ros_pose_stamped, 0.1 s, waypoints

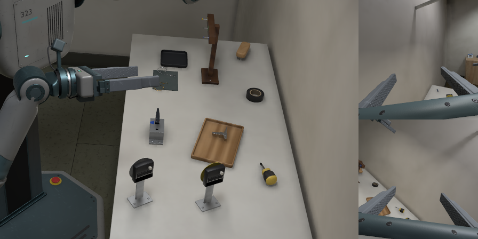R 544 -61 411, 50 86 -7, 81 -43 40, 128. L 440 443 578, 92 -38 -7, -38 -93 3, 128. Camera 1272 -973 1204, -44 65 -62, 79 61 9
right_pose: {position: {x: 0.5443, y: -0.0614, z: 0.4112}, orientation: {x: -0.546, y: -0.488, z: -0.647, w: 0.213}}
right_gripper: {position: 0.1280}
left_pose: {position: {x: 0.4404, y: 0.4430, z: 0.5776}, orientation: {x: 0.720, y: -0.132, z: 0.667, w: 0.141}}
left_gripper: {position: 0.1280}

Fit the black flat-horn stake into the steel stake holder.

right_pose: {position: {x: 0.5436, y: -0.0619, z: 0.4522}, orientation: {x: -0.545, y: -0.488, z: -0.647, w: 0.213}}
left_pose: {position: {x: 0.4404, y: 0.4429, z: 0.6190}, orientation: {x: 0.719, y: -0.132, z: 0.667, w: 0.141}}
